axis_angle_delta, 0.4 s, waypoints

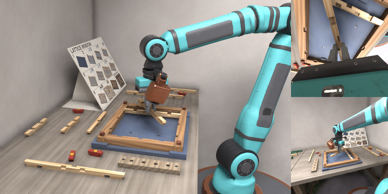R 434 114 886, 0 0 -100, -90 -44 0, 14. Camera 398 1089 1264, 5 -95 -32, -100 -7 4

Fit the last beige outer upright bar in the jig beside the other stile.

position: 1.1 6.0 -0.1; rotation: 0.01 0.01 1.00 35.2; gripper: 0.0
